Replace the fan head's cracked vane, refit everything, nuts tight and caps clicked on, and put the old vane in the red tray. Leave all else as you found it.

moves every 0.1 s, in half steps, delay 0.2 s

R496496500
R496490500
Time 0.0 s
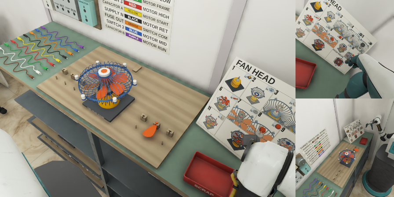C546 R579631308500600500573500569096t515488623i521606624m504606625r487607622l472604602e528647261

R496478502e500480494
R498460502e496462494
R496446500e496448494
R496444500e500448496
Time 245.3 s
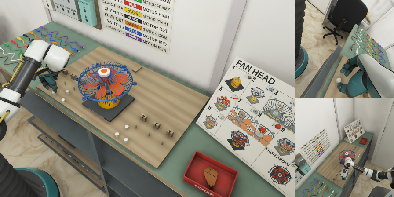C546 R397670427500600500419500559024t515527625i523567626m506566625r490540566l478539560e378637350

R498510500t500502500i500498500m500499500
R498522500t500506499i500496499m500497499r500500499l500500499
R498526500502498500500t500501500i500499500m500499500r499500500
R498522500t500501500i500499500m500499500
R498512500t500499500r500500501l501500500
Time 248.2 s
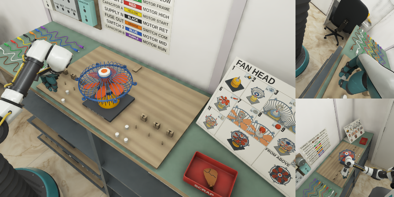C546 R402665423500600501416500554005t516536624i524554625m506557625r491541557l479541552e385634347

R559434451498488500500
R559434451498488500500
R559436451498488500500
R559440449498490500500
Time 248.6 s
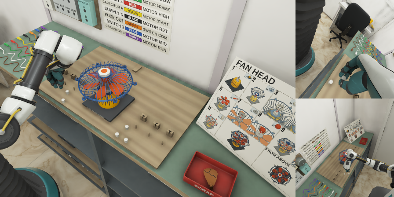C546 R415651413500600500411500546005t516536624i524554625m506557625r490542556l478542551e402622338

R561444447498492500500
R567448445498492500500
R571464445500492500500
R569478449500492500500
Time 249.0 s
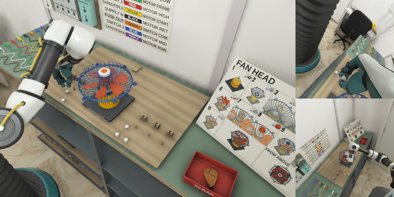C546 R429639402500600498408501540004t516536624i524554625m506557625r490542556l478542551e414608329

R559494459502494500500
R541506471502496500500
R520506484
hold
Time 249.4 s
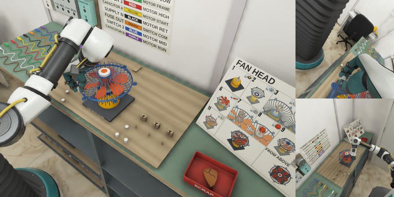C546 R442638393499600500406499535004t516536624i524554625m506557625r490542556l478542551e418600326

hold
hold
hold
hold
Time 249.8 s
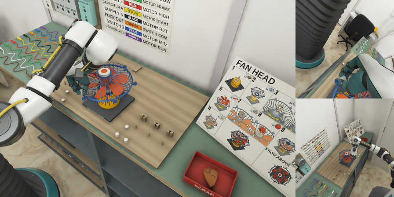C546 R443638392500600500406500535004t516536624i524554625m506557625r490542556l478542551e418600326

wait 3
R498508500
R500520498
R500520498
R498512498
R496508500
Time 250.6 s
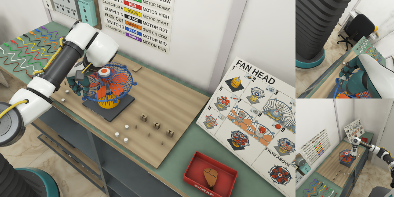C546 R443641392500600500406500535004t516536624i524554625m506557625r490542556l478542551e417602327

R496508500
hold
hold
hold
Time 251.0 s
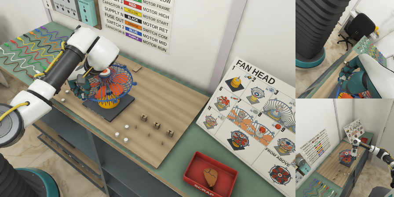C546 R443644392500600500406500535004t516536624i524554625m506557625r490542556l478542551e416603327

Rt500505498i499497499m500497498r500501500
Rt501500500i500499500m500499500r500500499
Rt500498500i500502500m500502500r500499500
Rt500496500i500504500m500504500r500499500
Rt499492500i500512500m500509500r500499502l500499501
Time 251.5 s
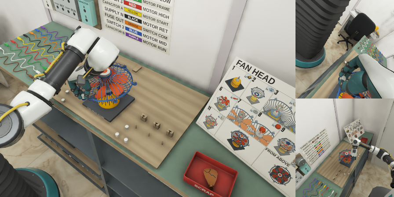C546 R443644392500600500406500535006t516535624i524555626m506557626r490542556l478542551e416603327

Ri500511500m500508500r500499503l501497503
Rt500497500i500507500m500504500r500499507l500498505
Ri500501500l500499503
R498494500t500501500l500500502
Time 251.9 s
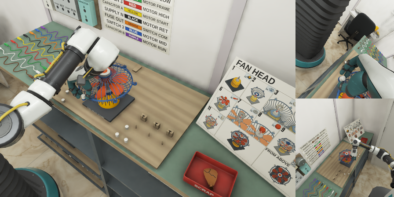C546 R443644392500600500406500535023t515528624i524566626m506566625r490540558l479539553e416603327

R498490500r500500502l500501503
R498486500r500500502
R496486500r500500502
R496486500r500500502l501500501
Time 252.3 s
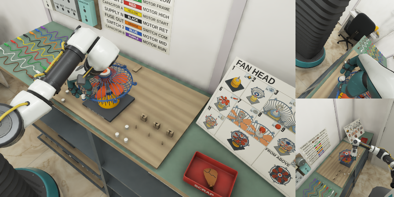C546 R443643392500600500406500535022t515528624i524565626m506565625r490540564l478540557e417603327

R494486500
R492488502
R490490504l500499501
R490492504
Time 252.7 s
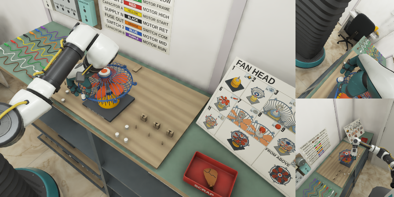C546 R443641392500600500406500535022t515528624i524565626m506565625r490540566l479540559e417601326

R488494504
R488496506
R488498506
R488498506
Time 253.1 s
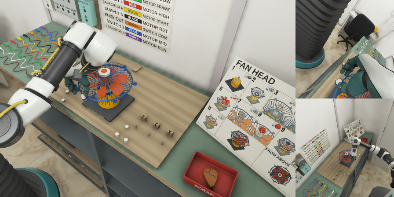C546 R441640393500600500406500535022t515528624i524565626m506565625r490540566l478539559e417601326

R486498504
R488498504
R490500504
R492504504
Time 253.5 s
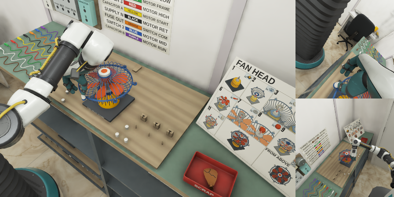C546 R439640394500600500406500535022t515528624i524565626m506565625r490540566l478539559e417602326

R496506502
R498508500
R498510500
R498514500
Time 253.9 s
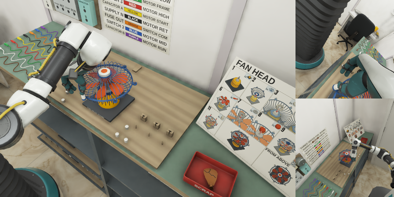C546 R438641394500600500406500535022t516529624i524565626m506565625r490540566l478539559e416603326

R498516500
R498520500
R498522502
R498498502500500502500t500498501
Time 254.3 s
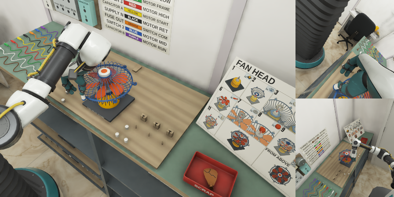C546 R438641394501600500406501535021t515529624i524565626m506565625r490540566l478539559e416603326

hold
hold
hold
Rt499500500
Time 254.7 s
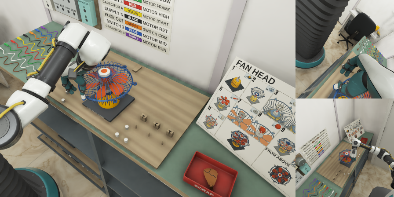C546 R438641394501600499406501535022t515528624i524565626m506565625r490540566l478539559e416603326

hold
hold
R498496500502498502500
R496486502500500502500t499499500i500501500m500501500
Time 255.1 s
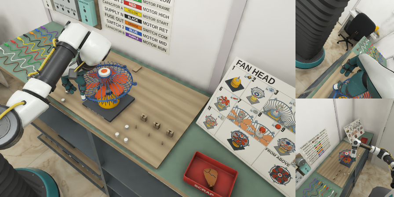C546 R438641394501600500406501535023t515527625i524565626m506565625r490540566l478539559e416603326

R496468504500504500500
R488462514498512500500t500499500
R478474528498522498500m500501500
R467492541496532498500
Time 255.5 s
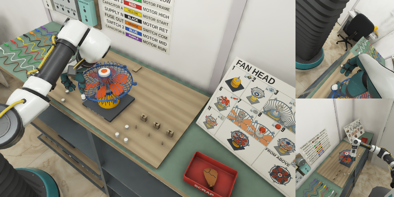C546 R437636395500600499408501539024t514527625i524566626m506566625r490540566l478539559e418601325

R461504547496536498500
R459514551498536500500
R459522549500536500500
R461528547500536498500
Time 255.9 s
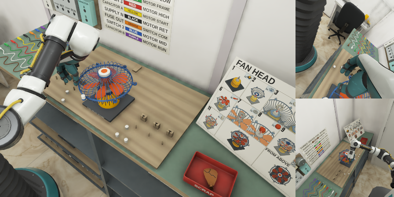C546 R430637405501600496420503560025t515527625i524566626m506567625r490540566l478539559e415606327

R463534545502536498500
R465538543504536500500
R469542539502536500500
R471544536502536498500
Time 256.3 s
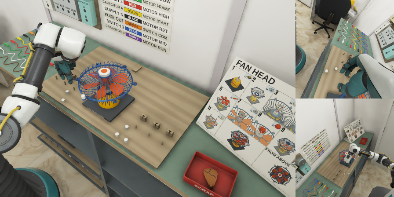C546 R423645415500600497439502580025t515527625i524566626m506567625r490540566l478539559e407616330

R473544534504536498500
R473544530504534498500
R474546528502534500500
R476546526502536500500
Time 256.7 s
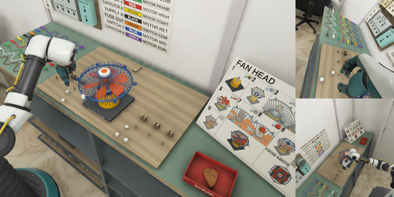C546 R417655422500600499463501593025t515527625i524566626m506567625r490540566l478539559e395628333

R478546524502536498500
R480544518502534498500
R482542514502534498500
R486532510502526498500
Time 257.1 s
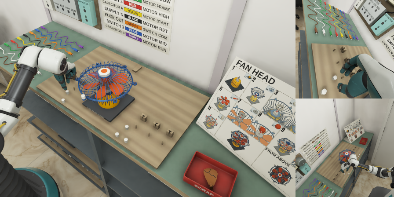C546 R413665427499600500488500599025t515527625i524566626m506567625r490540566l478539559e380637337

R492514506500512498500
hold
hold
hold
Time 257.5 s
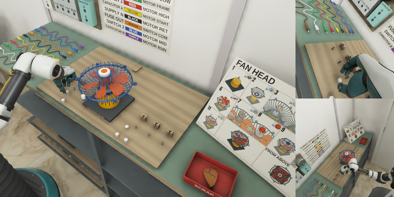C546 R411670429500600501500499600025t515527625i524566626m506567625r490540566l478539559e373640338

R498508500t501503500i500498500m500499500
R498520500t501507498i499496499m500497499r500501499l501500499
R500526500500502500500t500503500i500498500m500499500r500501500l501500500
R500520500t500506499i500497499m500497499r500500499l500500499
